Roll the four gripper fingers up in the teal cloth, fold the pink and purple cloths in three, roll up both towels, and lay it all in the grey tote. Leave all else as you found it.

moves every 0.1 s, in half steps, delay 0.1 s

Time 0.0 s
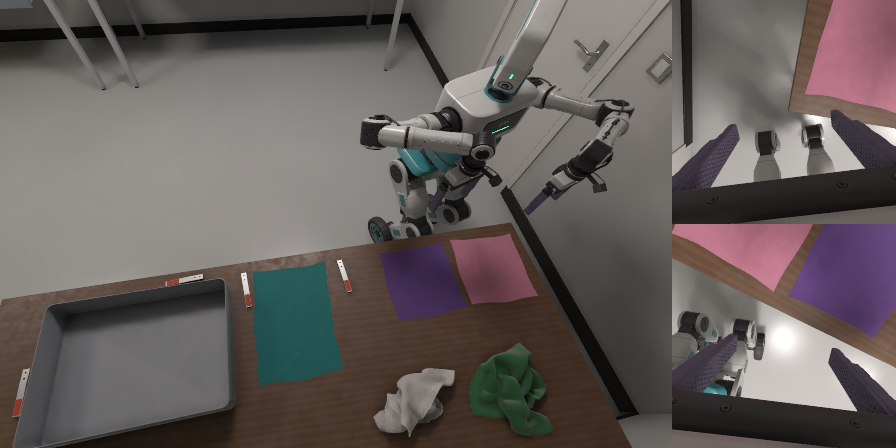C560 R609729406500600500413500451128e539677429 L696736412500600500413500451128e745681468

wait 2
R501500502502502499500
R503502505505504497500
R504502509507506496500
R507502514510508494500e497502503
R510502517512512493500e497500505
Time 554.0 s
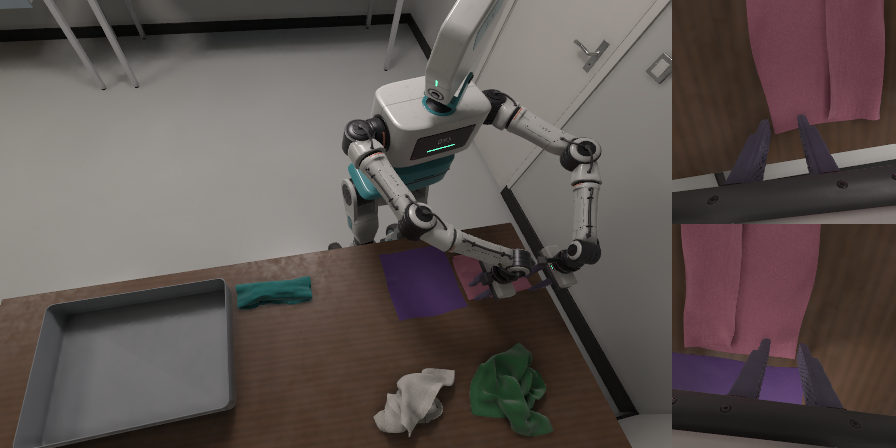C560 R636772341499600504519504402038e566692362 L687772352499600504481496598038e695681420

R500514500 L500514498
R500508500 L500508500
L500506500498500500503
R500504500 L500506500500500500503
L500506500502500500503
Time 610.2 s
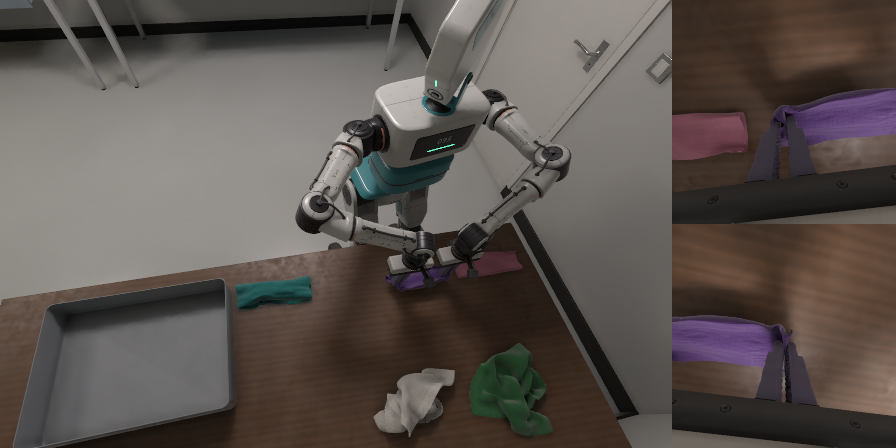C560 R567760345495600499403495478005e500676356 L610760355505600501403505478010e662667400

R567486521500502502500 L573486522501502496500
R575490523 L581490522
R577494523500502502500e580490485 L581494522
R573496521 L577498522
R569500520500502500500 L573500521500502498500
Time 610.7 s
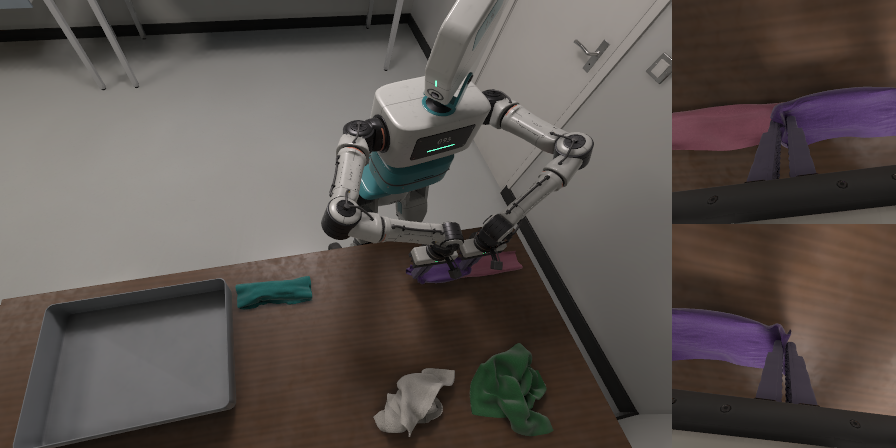C560 R587757351493600498402493479005e520674351 L630757361506600501402506479010e678663409

R567502521 L571500520e545490534
R567502521 L572502518e543490535
R569504520 L572502518e543498535
R569506520500502500500 L573504521e544504538
R569506520 L574504519502502499500e542502539
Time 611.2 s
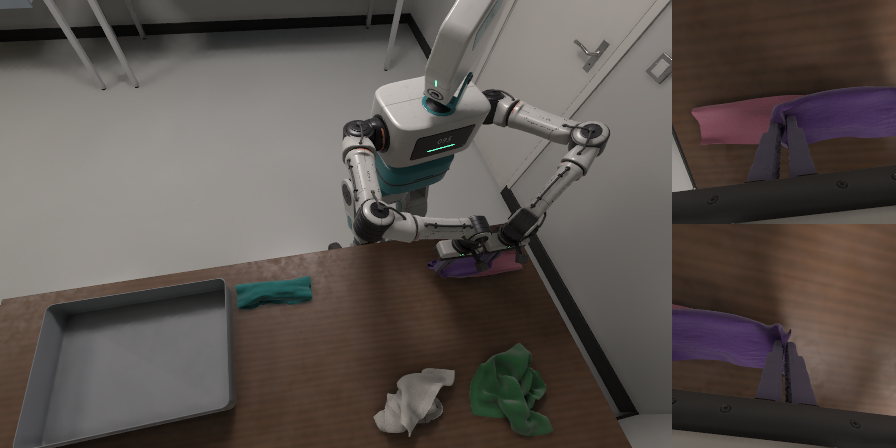C560 R606757357493600499402493480005e539675352 L649758366506600501402506480010e691662420

R571506520 L576506519e537500540
R573510521 L576508519
R573512521 L576510519
R574514519 L578512520
R570514518498502500500 L574514519
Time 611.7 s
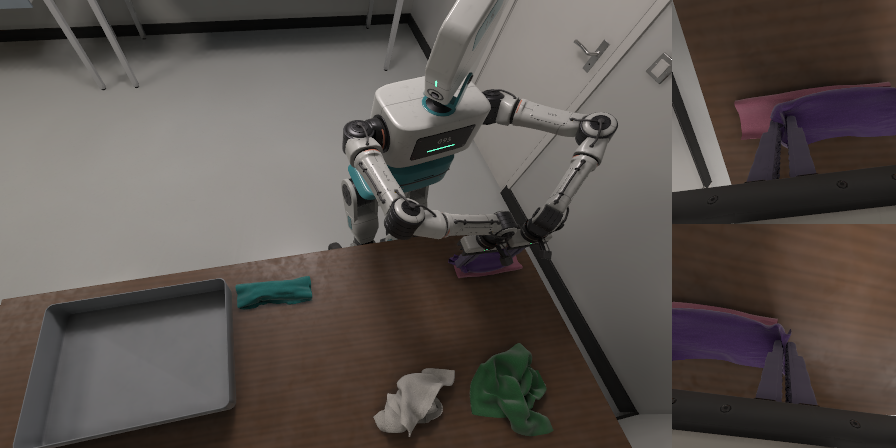C560 R626759363493600499402493481005e559679358 L669760371506600502402506481010e701664431

R543510511 L547510512
R514504501
hold
R497502497
R497502497500500500500
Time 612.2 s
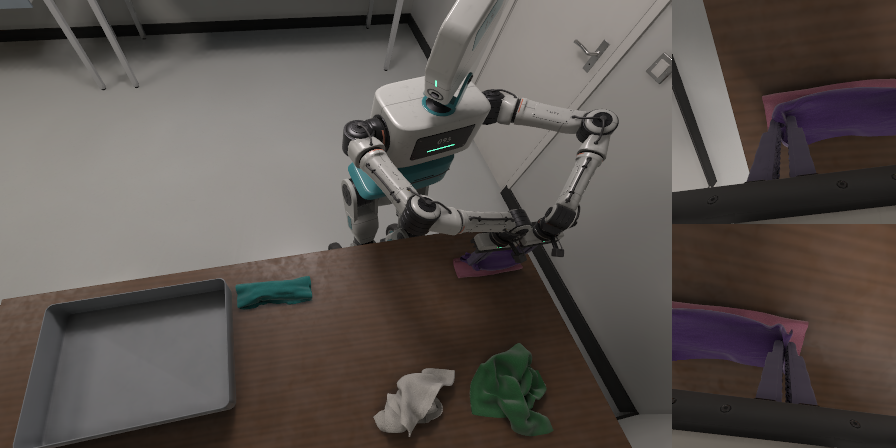C560 R634761365493600499402493482005e565681360 L677761373507600502402507481010e704665434

R497504497 L500502500
R499518498e502504500 L498516500
R498532500e505510503 L498530500e505526497
R500538500 L497536497498500500500
R500534498 L498534500
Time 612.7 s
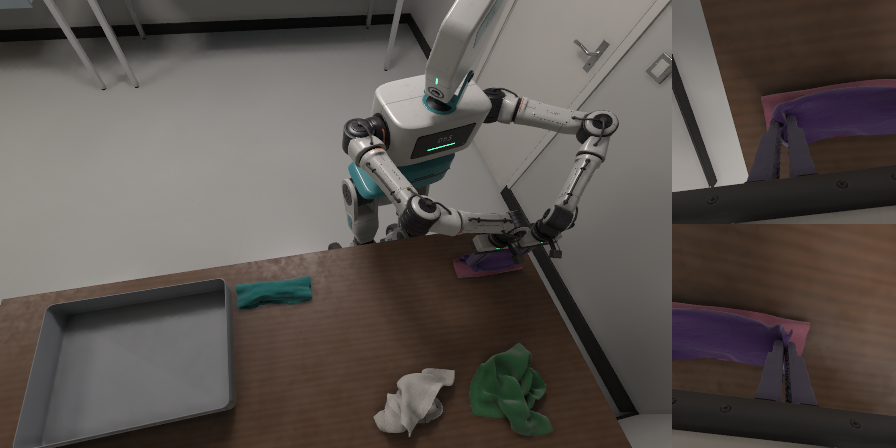C560 R634766365493600499402493482005e566683361 L677766374507600502402507481010e704670434

R500524498 L496522499
R498522500 L496522501
R500516500 L498516500
R500510500500500500508 L500510500500500500510
R498506500 L502504500500500500503
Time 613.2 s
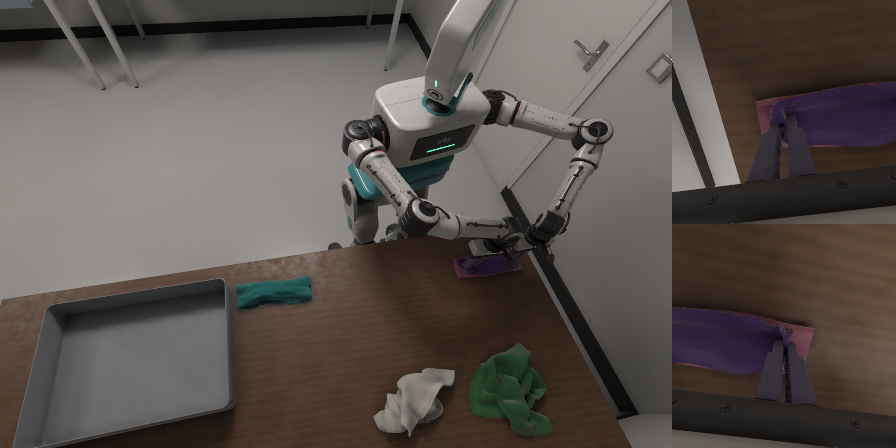C560 R634771365493600499402493482005e566686361 L677772373507600501402507481010e704672432

R496502499500500500521 L502502500500500500516
R494500500 L506500501
R492500500 L508500502
R494500499
hold
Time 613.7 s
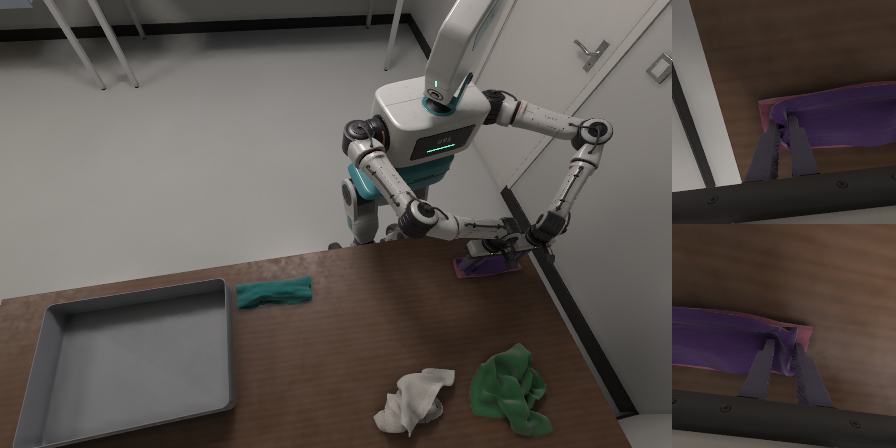C560 R633772365493600499402493482026e565686360 L678772374507600501402507481026e705672433

hold
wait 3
R499492496500500502507 L505492497500500498507
R494484490499500504514 L510484494500500498514
R490486489499500504500 L512486495501500496500
R484492490499500504500 L517492498501500494500
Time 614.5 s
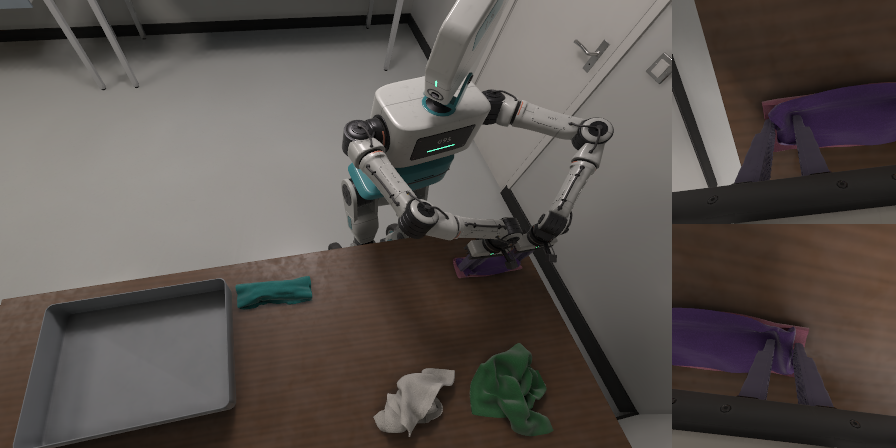C560 R632770364491600498402491482026e565685360 L680770373508600502402508481026e704671433

R475500492499500504500 L527500501
R468506494499500504500 L532506504501500496500
R474512496499500504500 L528512505
R482512498 L519512505
R486510499 L516512504
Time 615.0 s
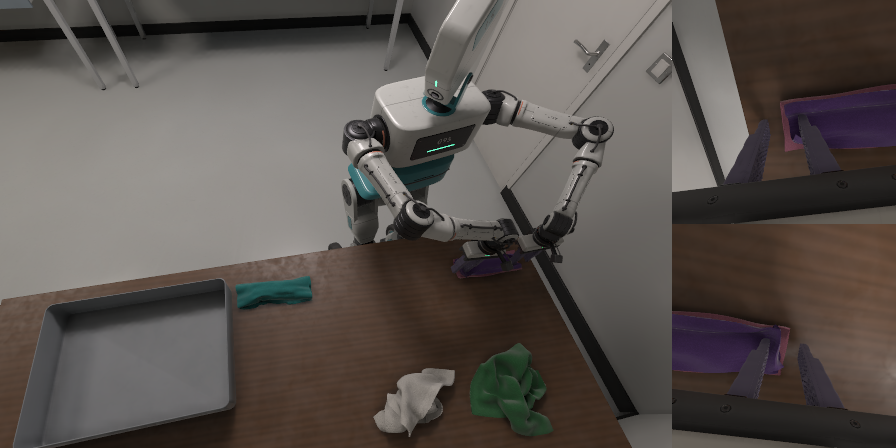C560 R626771362488599497402488482040e561685358 L686771374512599503402512482040e705672435

R486508497e489494495 L514508503
R484506496 L514504501
R483502496 L518504502
R483502496 L519504505e507508512
R483498496 L519500505e509510515
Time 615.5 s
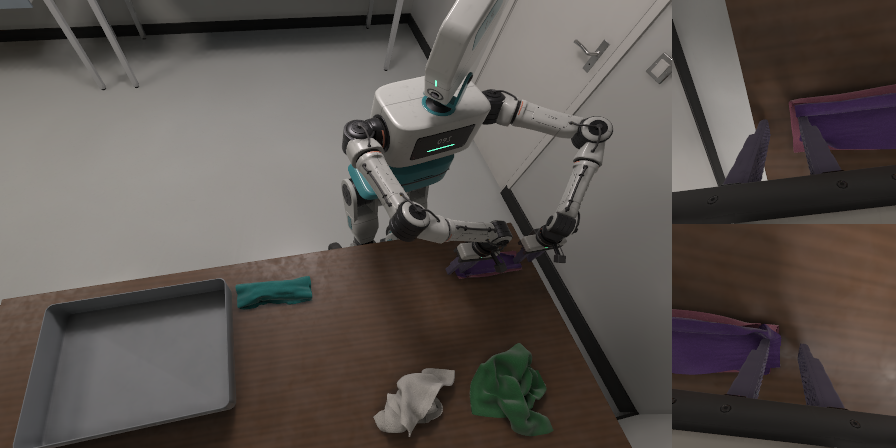C560 R622772361488599497402488482040e557684357 L690772374511599502402511482040e707673437

R490478499501500496500 L514482503500500502500e511502521
R496458499502500492505 L506460501499500506505
R502448500502500492500 L496446499498500510500
R508446502502500490510 L490444498498500510510
R516444502502500490500 L484444496499500510500
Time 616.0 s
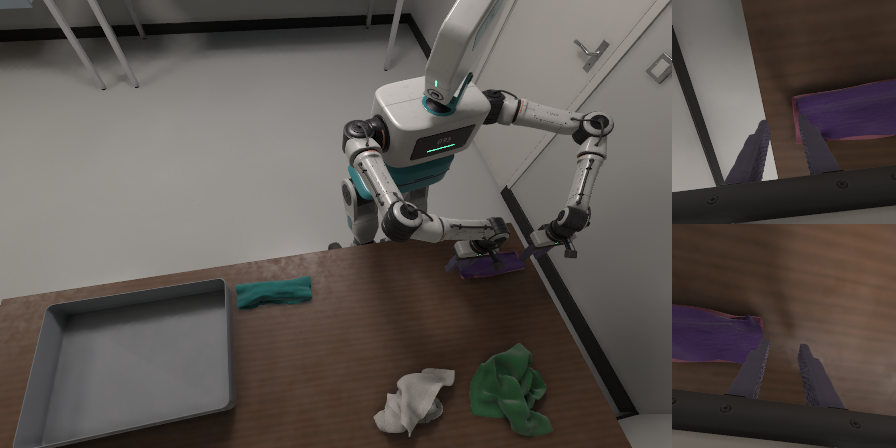C560 R620763361494600498402494482050e551678354 L692763375506600501402506481040e709672443

R522446503502500490500 L479446495499500510500
R516466504 L486466497498500508500
R506490501500500498500
hold
L498502500
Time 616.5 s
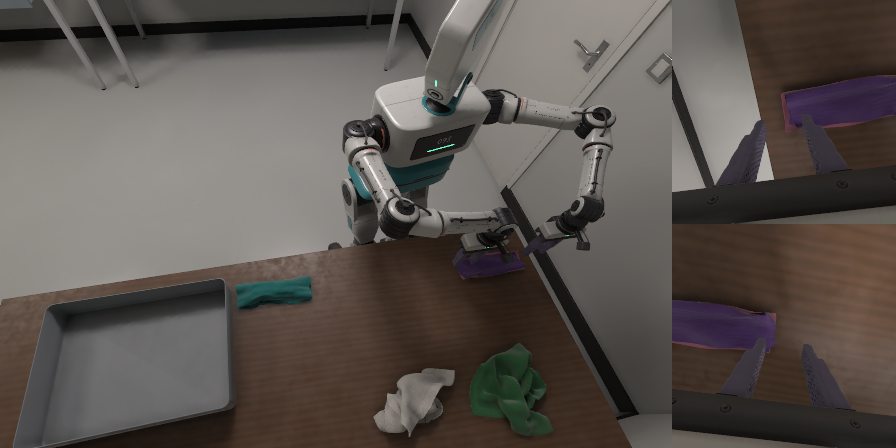C560 R623754361500600499402500482050e550676354 L689754374500600499402500482050e710670445

hold
hold
hold
B500500498
B498500492
B496500484
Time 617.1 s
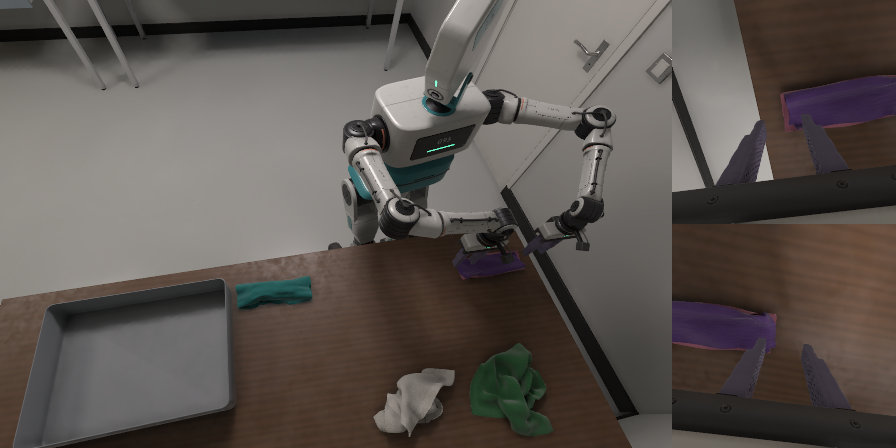C560 R623754361500600499402500482050e549676355 L688754374500600499402500482050e710670443

B495500476
R498500500 B493500468
R498500500 B491500460
L498498500 B490501453
B489501446
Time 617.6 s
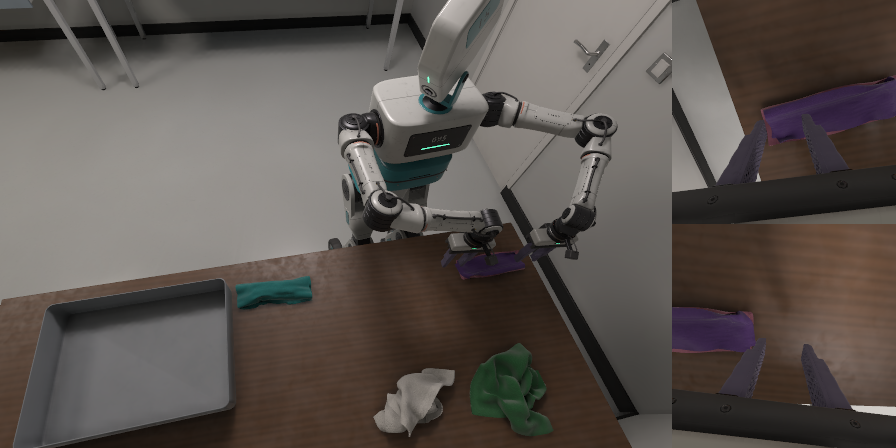C560 R609754360500600500400500494050e533676363 L675754365500600500400500494050e705670430

L500500498 B487501440
R498500500 B486501435
L498500500 B485501430
B484501426
B483501423
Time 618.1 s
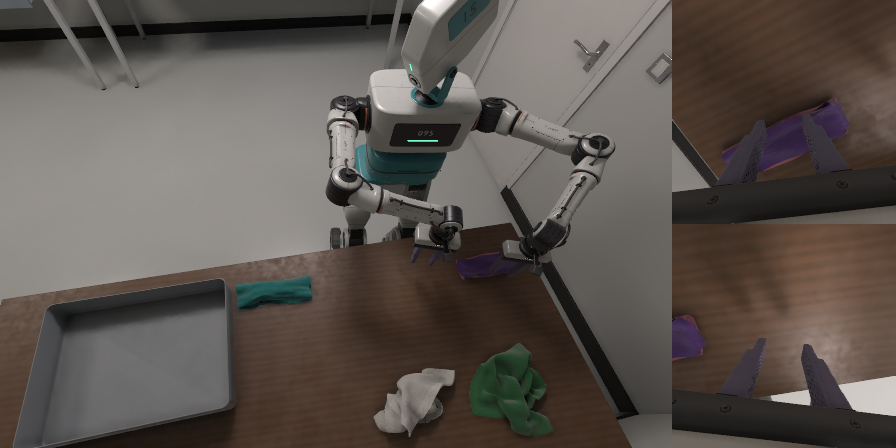C560 R581754363500600500402500518050e507676386 L647754351500600500402500518050e690670406

B483501421
B483501419
B483501418
B482501419
B482501420
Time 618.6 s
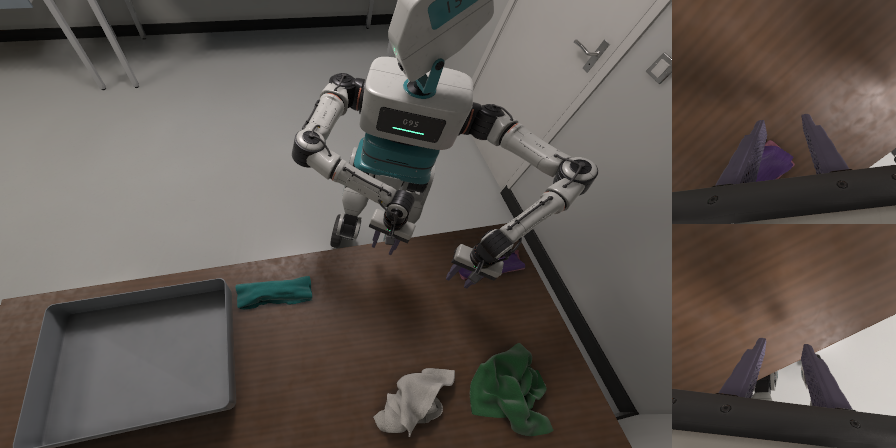C560 R549754376500600500412500547050e485676421 L607754345500600500412500548050e665670384

B483502422
B484502425
B485501429
B486501433
B487501438
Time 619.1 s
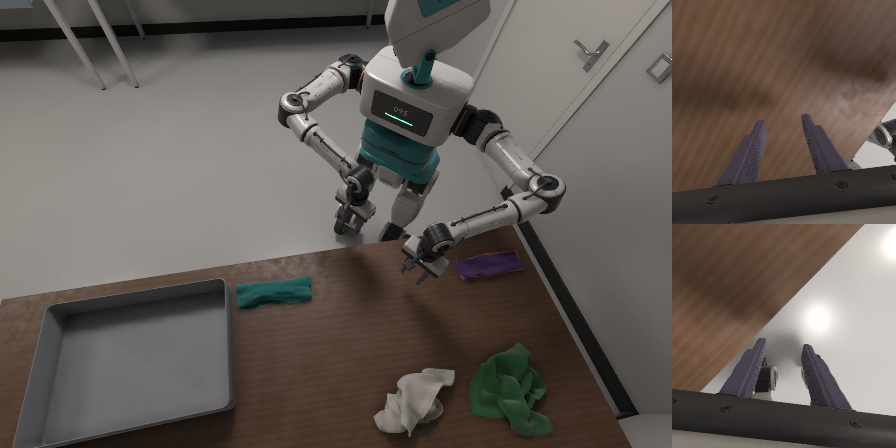C560 R523754397500600500429500571050e475676457 L570754350500600500429500571050e638670371

L500500500500500500500 B488500444
L502500500 B489500450
B491500457
B493500465
R500500498 B494500473
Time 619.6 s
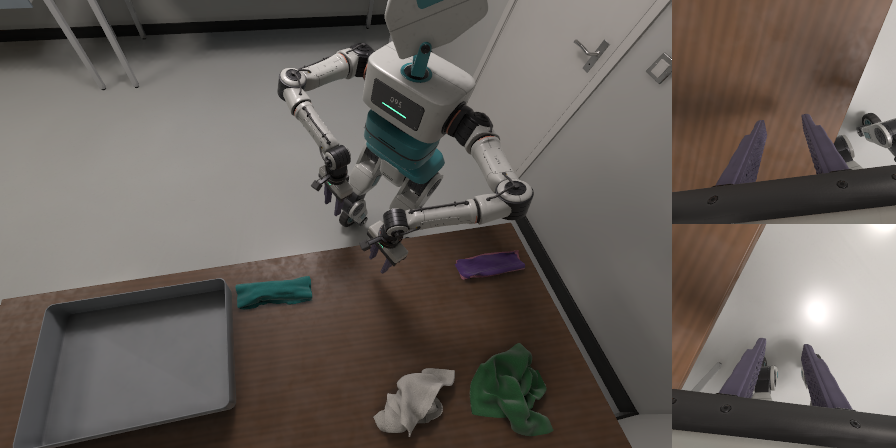C560 R510754415500600500444500583050e474676481 L547754360500600500444500583050e619670367

R500500498 L500500498 B496500481
L502500499 B498500489
R502500499 B501500496
B510500500
B524500501
